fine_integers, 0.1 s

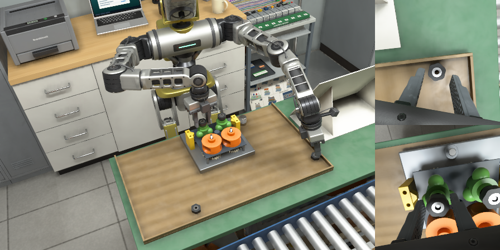R 423 -40 135, 0 0 -100, -18 98 0, 40. L 633 324 65, 6 23 -97, 97 -23 0, 41. Base. Camera 1457 -288 1065, -74 14 -66, 26 96 -9
42320,-3971,13546,-2867,31277,40,3967,63304,32406,6488,-23335,-18502,-2883,4069,0,0,0

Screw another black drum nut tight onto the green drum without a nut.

42315,-3968,13542,-7326,30545,42,3967,63288,32388,6459,-23333,-18503,-2881,4069,4,2,0
